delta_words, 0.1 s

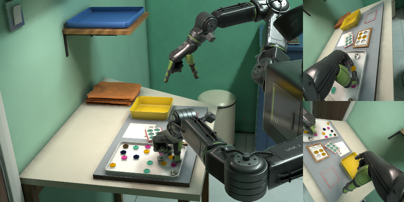R 80 579 1461, 0 100 0, -98 0 -21, 72, tips 15 -12 123, 15 105 124, 6 43 74, -10 40 66, -21 39 60. L 26 733 1151, -2 100 3, 45 4 -89, 9, tips 17 -29 106, 18 -63 108, 7 -44 74, -10 -40 66, -21 -39 59. Base. Camera 752, -2 42 91, 100 5 0

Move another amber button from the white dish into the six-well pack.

R right 0 tipaway 0 close 1t500500500i500500501m500500500r500499500l500501500 L right 0 close 4t501498500i501505500m500500500r500500500l500500499 B500500500
